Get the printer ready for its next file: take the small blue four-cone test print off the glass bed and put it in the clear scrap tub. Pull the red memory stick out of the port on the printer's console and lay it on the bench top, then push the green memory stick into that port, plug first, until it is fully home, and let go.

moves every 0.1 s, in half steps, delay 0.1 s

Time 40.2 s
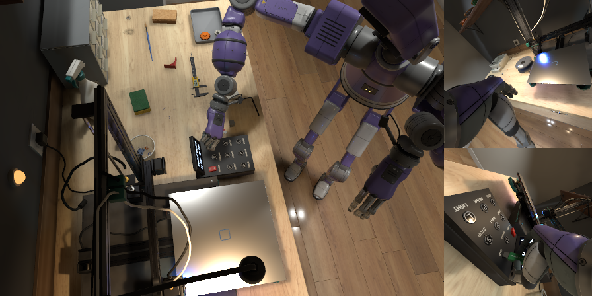C564 R489779391451585480509482402006t518532607i518560608m507544565r490542558e522701486 L595714322500600500559500580096t515512623i521394624m504394625r487393622e679688322

R495502504499500503500
R497502505499500509500
R502502506497500518500
R506500505497500524500
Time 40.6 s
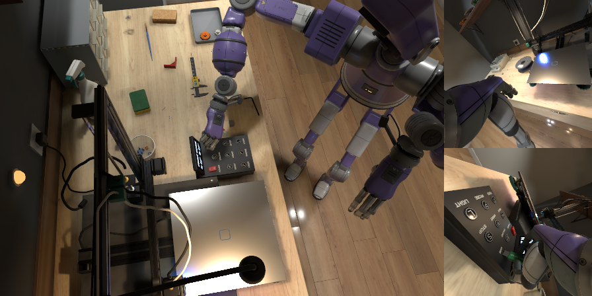C564 R488780392447582479510482402006t519532607i518560608m507544565r490542558e522703487 L595714322500600500559500580096t515512623i521394624m504394625r487393622e679688322

R508500504496500528500
R511500503497500530500t499502499i500495497
R511500503497500530500t500503499i501494497m500500499r500501499
R511500501498498528500t500504498m500500498r500501498
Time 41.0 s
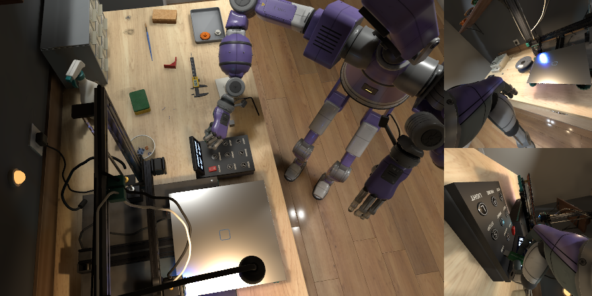C564 R489779393431569477514482403006t518532607i518560608m507544565r490542558e523708490 L595714322500600500559500580096t515512623i521394624m504394625r487393622e679688322

R510500497503498522500i502493496
R510502497506498519500t499505497i501492496
R508504498507498517500t500503498i501494497m500501499
R508504498509500516500t499501499i500496498
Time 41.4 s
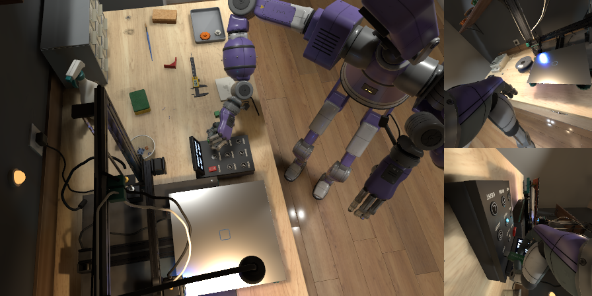C564 R491778393422558478517486403006t518532606i518560608m507545564r490543556e522708487 L595714322500600500559500580096t515512623i521394624m504394625r487393622e679688322

R509504495516500516500m500500501r500500501
R508506493515500514500m500499502
R503504497509500508500r500499502
hold
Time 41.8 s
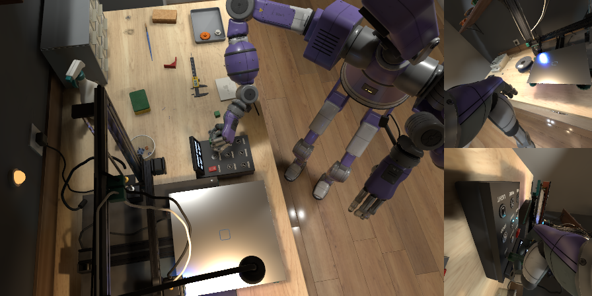C564 R492779392416551482519496402006t518532606i518561608m507545564r490543557e520706482 L595714322500600500559500580096t515512623i521394624m504394625r487393622e679688322

hold
hold
R501502497504502499500
R503504495506504500500
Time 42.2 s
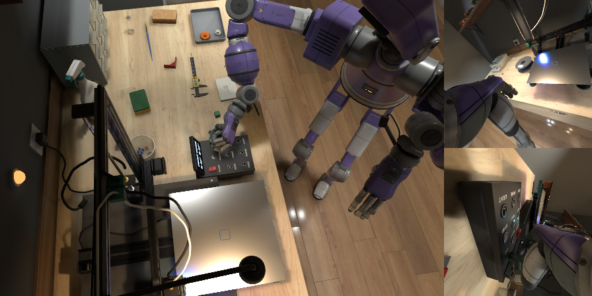C564 R492779392416551483518497402006t518532606i518561608m507544565r490542558e520706481 L595714322500600500559500580096t515512623i521394624m504394625r487393622e679688322

R503506495507504502500
R501510497
R500510500
R499508498502500499500
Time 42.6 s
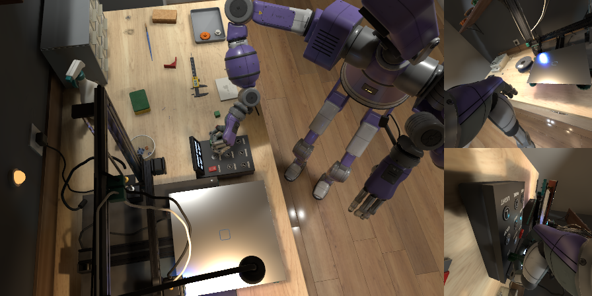C564 R492781391415551486516501401006t518531606i518560608m507544565r490542558e518705477 L595714322500600500559500580096t515512623i521394624m504394625r487393622e679688322

Ri501495498m500500501
Rt501502499
R500504500t501503498i501494497m500500499r500501499
Rt501504498r500501498
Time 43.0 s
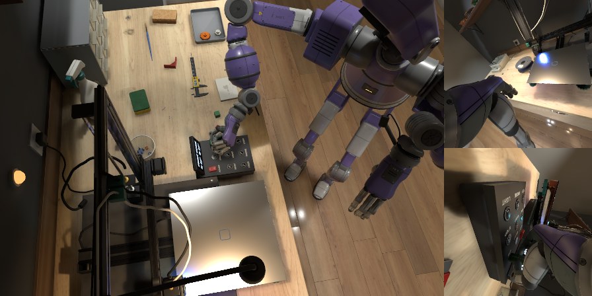C564 R492781391415551487516502401006t517531606i518560608m506544566r490542558e518704476 L595714322500600500559500580096t515512623i521394624m504394625r487393622e679688322

Rt501505498i501493497m500501498
Rt502506498i502492496m500501498
Rt501504498i501494497m500500499
Rt500501499i500498499m500499500
Rt500499500i500501500m500499501
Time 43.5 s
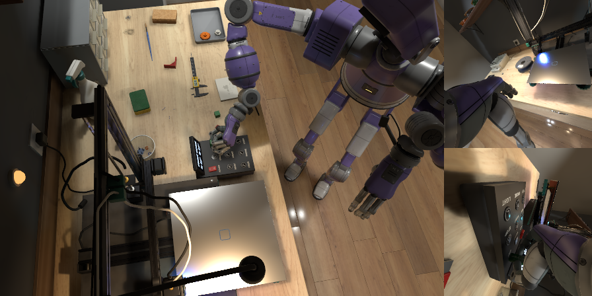C564 R492781391415551487516502401006t517531607i518560608m507545563r490543556e518704476 L595714322500600500559500580096t515512623i521394624m504394625r487393622e679688322

Rt500498500i500502500
Rt501497500i500502500
Rt500497501i499503500 L500500500
Rt500494500i499506500m500500502r500499502
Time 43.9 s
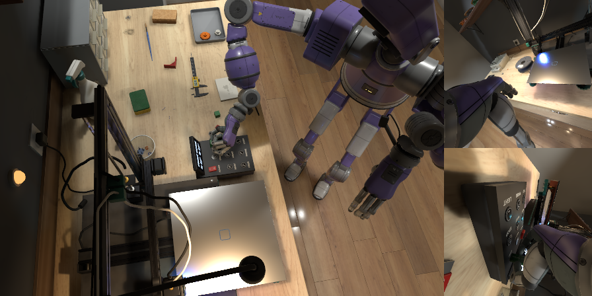C564 R492781391415551487516502401009t517529607i518562608m507544564r490543556e518705476 L595714322500600500559500580096t515512623i521394624m504394625r487393622e679688322

R500500500t500496500i499506500m500499506r500499505
Rm500499507r500499505
Rm500500506r500499506
Rm500500504r500499505
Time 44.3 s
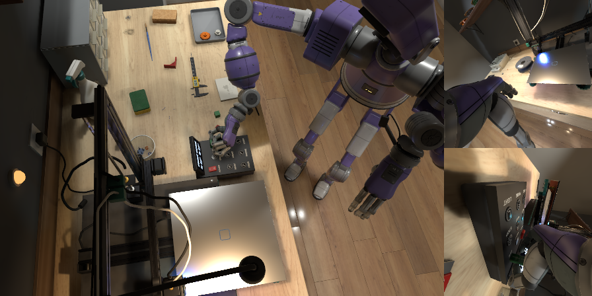C564 R492781391415551487516502401016t517525607i517568608m507543570r490542561e518705476 L595714322500600500559500580096t515512623i521394624m504394625r487393622e679688322

Rm500500503r500499504
hold
hold
R506470500t499495500i499505500
R511436503t498490502i498511502
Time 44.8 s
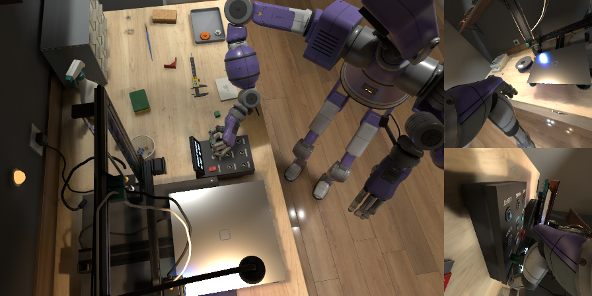C564 R492781391415551487516502401016t517525607i517569608m506543574r490540566e518705476 L595714322500600500559500580096t515512623i521394624m504394625r487393622e679688322

R511402503t498490502
R507388502501502502500
R504394499
R504416499500500500500
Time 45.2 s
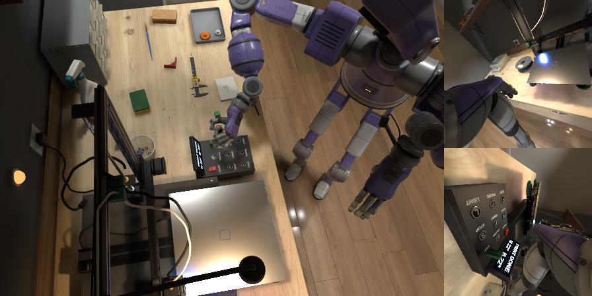C564 R494764392415551487516502401032t515514609i515579610m506543574r490540566e523703488 L595714322500600500559500580096t515512623i521394624m504394625r487393622e679688322

R502454499
hold
R498498501
hold
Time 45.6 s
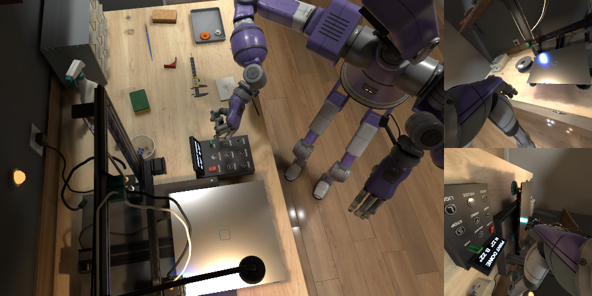C564 R495752391415551487516502401032t515514609i515580610m506543574r490540566e525706493 L595714322500600500559500580096t515512623i521394624m504394625r487393622e679688322

hold
hold
hold
hold
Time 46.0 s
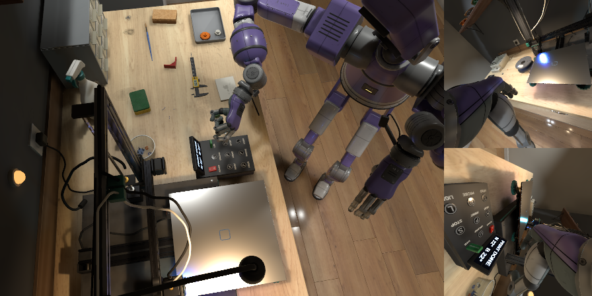C564 R495752391415551487516502401032t515514609i515580610m506543574r490540566e525706493 L595714322500600500559500580096t515512623i521394624m504394625r487393622e679688322

hold
hold
hold
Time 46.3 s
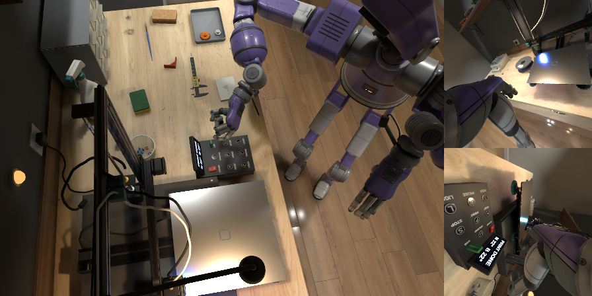C564 R495752391415551487516502401032t515514609i515580610m506543574r490540566e525706493 L595714322500600500559500580096t515512623i521394624m504394625r487393622e679688322

hold
hold
hold
hold
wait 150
done
